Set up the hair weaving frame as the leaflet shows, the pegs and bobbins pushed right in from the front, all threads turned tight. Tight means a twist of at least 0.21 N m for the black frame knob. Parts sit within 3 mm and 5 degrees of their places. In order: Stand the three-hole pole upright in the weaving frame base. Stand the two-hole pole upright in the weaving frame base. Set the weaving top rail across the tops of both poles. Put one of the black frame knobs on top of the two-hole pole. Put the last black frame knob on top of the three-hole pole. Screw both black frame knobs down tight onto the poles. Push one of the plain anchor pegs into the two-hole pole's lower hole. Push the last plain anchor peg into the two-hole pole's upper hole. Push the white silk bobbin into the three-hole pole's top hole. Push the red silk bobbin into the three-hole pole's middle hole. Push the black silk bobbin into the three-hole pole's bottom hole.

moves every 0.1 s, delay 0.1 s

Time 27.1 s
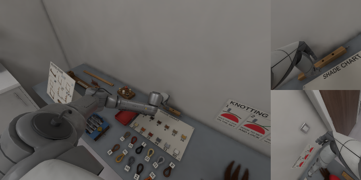C541 R659553244481542589591542500104t509490633i525612635m507613635r489613631e615582140 L557669408513598516438521424019t515474634i517425635m507453580r489456571e452602359 E537542

L502500504
L501499503
L501499502
L501499502
L500500502
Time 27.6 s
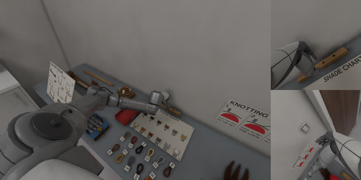C541 R659553244481542589591542500104t509490633i525612635m507613635r489613631e615582140 L559669410513598517438521424019t515474634i517425635m507453580r489456571e454602360 E537542

hold
L499499500
hold
L499499500
hold
L499499500
hold
L500506501
